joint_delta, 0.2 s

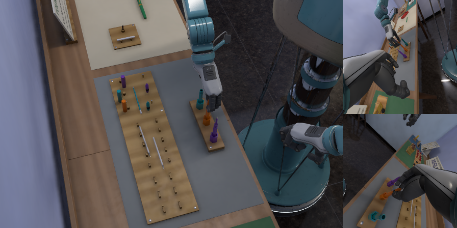R joints 29 53 -63 105 52 -37 -4, 375 -195 124, 0 0 -100, 62 78 0, 17, tips 15 31 124, 21 63 125, 4 62 125. L joints 79 37 -108 91 -69 37 127, 421 99 206, 0 0 -100, 0 100 0, 29, tips 16 -17 107, 16 -77 108, 6 -44 75. Torso joints 495. Base. Camera 1018 160 1097, -45 -35 -82, -62 79 0

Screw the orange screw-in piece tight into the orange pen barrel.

R596494426422782481133501t500500500i500500500m500501500 L500500500499501500499501t500501500i500500500m500500499 B500500500
